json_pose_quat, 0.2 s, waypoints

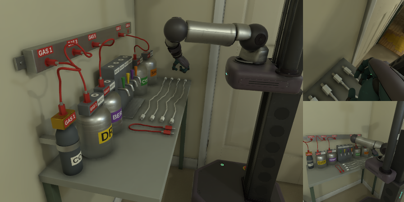R 413 -302 82, 32 -29 -90, -92 -31 -23, 14, tips 17 26 106, 17 68 108, 6 44 74, -10 40 66, -22 39 59. Base. Camera 250 1084 508, 22 -88 -41, -97 -24 0
{"arm": {"position": [0.413, -0.302, 0.082], "rotation": [0.020, 0.777, -0.589, 0.222], "gripper": 0.014, "thumb": [0.017, 0.026, 0.106], "index": [0.017, 0.068, 0.108], "middle": [0.006, 0.044, 0.074], "ring": [-0.010, 0.040, 0.066], "little": [-0.022, 0.039, 0.059]}, "base": [0.000, 0.000, 0.000]}

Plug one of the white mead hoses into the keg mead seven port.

{"arm": {"position": [0.383, -0.323, 0.054], "rotation": [0.083, 0.754, -0.635, 0.145], "index": [0.017, 0.068, 0.107], "middle": [0.006, 0.043, 0.074], "little": [-0.021, 0.039, 0.059]}}
